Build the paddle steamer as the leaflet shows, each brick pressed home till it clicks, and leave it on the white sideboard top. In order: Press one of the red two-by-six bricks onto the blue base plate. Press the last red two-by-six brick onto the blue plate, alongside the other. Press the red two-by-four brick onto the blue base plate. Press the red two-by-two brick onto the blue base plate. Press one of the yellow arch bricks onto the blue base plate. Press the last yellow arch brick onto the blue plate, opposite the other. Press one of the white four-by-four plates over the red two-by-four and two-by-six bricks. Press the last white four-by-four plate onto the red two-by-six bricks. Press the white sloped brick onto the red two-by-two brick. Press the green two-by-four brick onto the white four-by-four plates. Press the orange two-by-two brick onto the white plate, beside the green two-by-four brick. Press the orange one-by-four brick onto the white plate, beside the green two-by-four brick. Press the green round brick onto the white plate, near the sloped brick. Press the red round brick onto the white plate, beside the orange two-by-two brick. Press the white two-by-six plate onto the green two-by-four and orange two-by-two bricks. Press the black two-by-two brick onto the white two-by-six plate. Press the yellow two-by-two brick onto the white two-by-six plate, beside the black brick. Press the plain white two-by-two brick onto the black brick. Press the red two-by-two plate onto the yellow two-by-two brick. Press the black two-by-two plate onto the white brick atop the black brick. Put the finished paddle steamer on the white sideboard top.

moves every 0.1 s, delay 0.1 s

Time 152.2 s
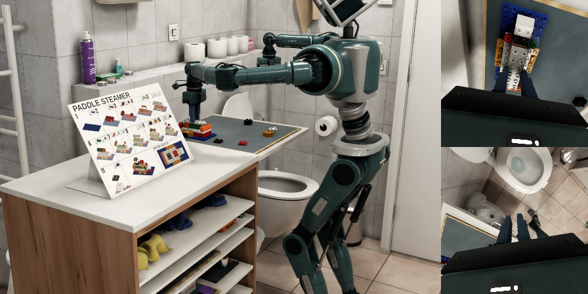C518 R563623892500600500596500526013e637573881 L475642784501600500553499585025e508584717

L500502500
L500503500
hold
L499501499
hold
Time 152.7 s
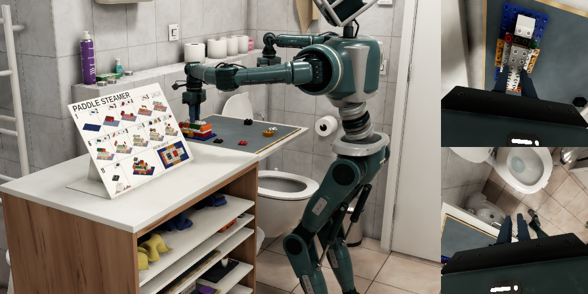C518 R562623892500600500596500526013e637572881 L475642784500600500553499585025e508585717

L500502499
L501506500
L501511500
L501516499499500499500
L501521499
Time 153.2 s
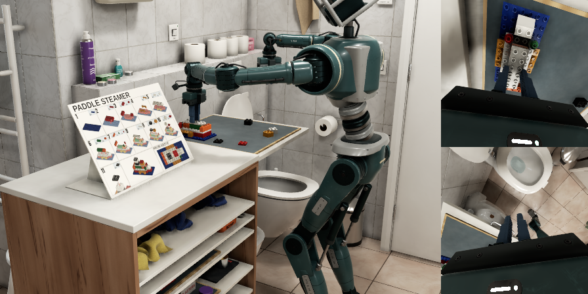C518 R563623892500600500596500526013e637572881 L475642784500600501553500584025e509585717

L502526498
L502530497498500498500
L502529497
hold
hold
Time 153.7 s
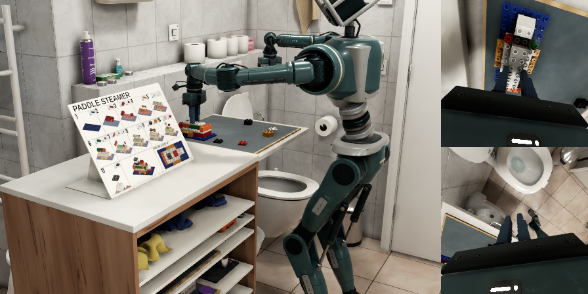C518 R563623892500600500596500526013e637572881 L475643784500600501553500584025e509585717

L501515499499500499500
L500503500500500500500
L500500500
L500500500500500500510
L500500501500500500504
hold
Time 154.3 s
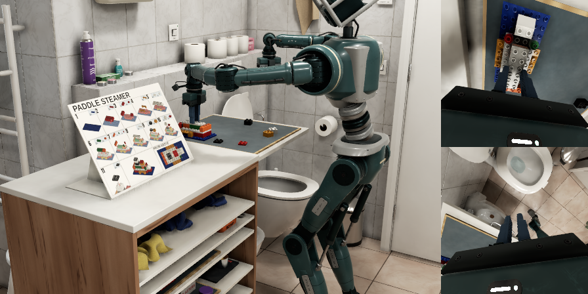C518 R563623892500600500596500526013e637573881 L475643784500600500553500585030e509585717

hold
hold
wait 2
L501492501500499500500
L505484504500496500500
L519481515500486500500
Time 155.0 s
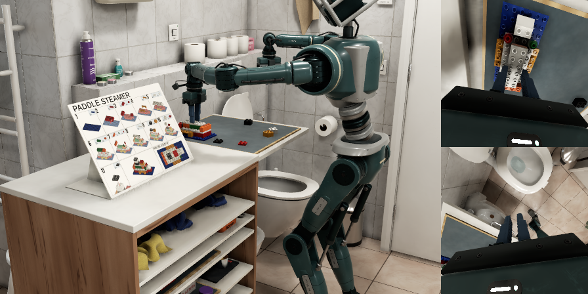C518 R562623892500600500596500526013e637572881 L476640784500600500551500586029e508584717

L534484527500477500500
L543490534500469500500
L545496535500465500500
L545499535500462500500
L544500534500460499500
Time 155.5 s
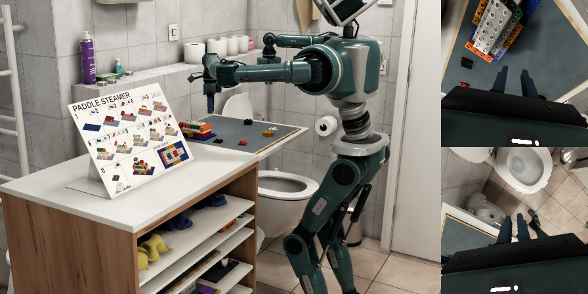C518 R562623892500600500596500526013e637572881 L496635801499600500500500600029e509583727

L544500534500459499500
L544501533500459500500
L544501534500460500500e511500534
L544503534501460500500e513501535
L543508534501462500500e515504534
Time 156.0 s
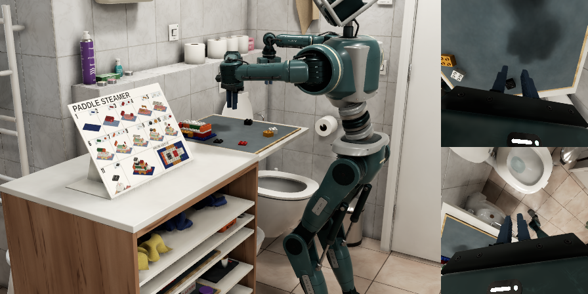C518 R562623892500600500596500526013e637572881 L519635818500600500433500574029e515583744

L542517532500464500500
L532525525500470500500
L520530516501478500500
L509527507501487500500
L503518502501494500500
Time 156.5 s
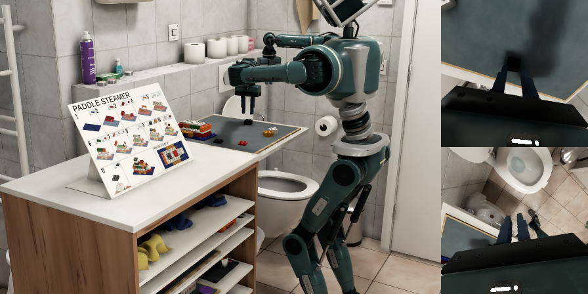C518 R562623892500600500596500526013e637573881 L534648830500600500407500536029e522590756

L500509500
L499503500
hold
hold
hold
L500503500500504500500
